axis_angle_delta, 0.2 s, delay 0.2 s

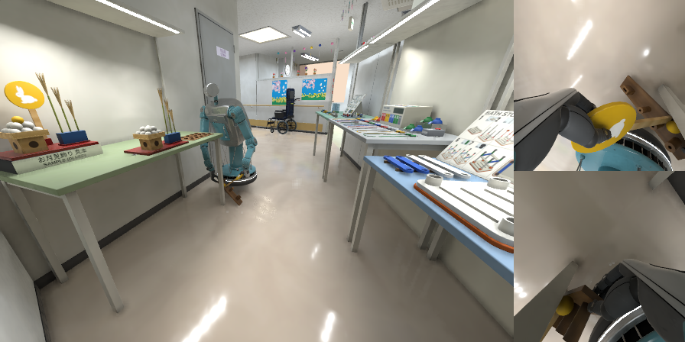R 325 78 233, -35 78 -52, 13 -52 -85, 7, tips 14 32 125, 21 53 126, 4 55 126. L 254 343 350, -14 -89 -43, 42 -45 79, 4, tips 16 -35 125, 22 -53 126, 4 -54 125. Base. Camera 1389 1541 1036, -70 -62 -37, -66 75 -1

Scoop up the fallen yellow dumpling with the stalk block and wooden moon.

right position: 0.1 0.1 0.1; rotation: 0.93 0.37 0.02 0.6; gripper: 0.0; thumb: 0.4 3.5 -1.6; index: -0.2 -2.1 -1.0; middle: 0.1 -1.0 -0.5
left position: 0.0 0.0 0.0; rotation: -0.86 -0.51 0.04 0.1; gripper: 0.0; thumb: 0.1 -1.7 -0.6; index: -0.2 1.1 -0.4; middle: 0.0 0.4 -0.2
